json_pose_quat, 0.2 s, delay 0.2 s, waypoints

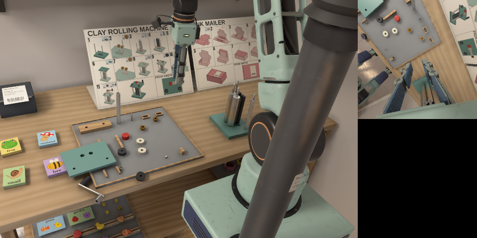R 530 -46 219, 0 0 -100, 96 -28 0, 30. Base. Camera -280 430 698, 70 -43 -57, -47 -88 9
{"arm": {"position": [0.530, -0.046, 0.219], "rotation": [0.000, -0.799, -0.601, 0.002], "gripper": 0.030}, "base": [0.000, 0.000, 0.000]}

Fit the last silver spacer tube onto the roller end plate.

{"arm": {"position": [0.577, 0.042, 0.209], "rotation": [0.001, -0.805, -0.594, -0.001]}}
